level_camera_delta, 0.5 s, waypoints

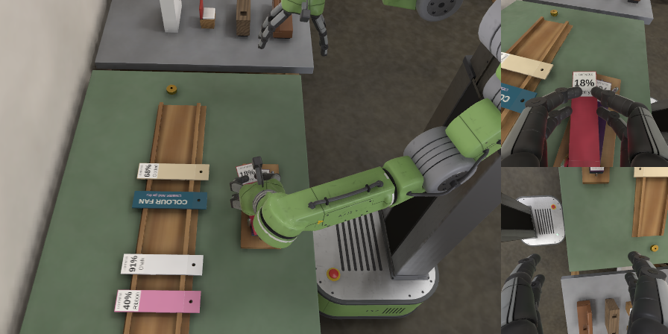R 119 719 821, -10 99 -9, -100 -9 4, 126, tips 18 -74 147, 18 74 147, -18 74 147, -18 -74 147. L 26 871 518, -18 70 69, 97 0 25, 12, tips 18 16 143, 18 -11 142, -18 -27 146, -18 27 147. Base. Camera 931, 2 84 55, 100 -3 0

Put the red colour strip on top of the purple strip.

R500500500500500500500r500500500 L510499502500512500525t500510503i500485505m500502500r500497499 B500500500
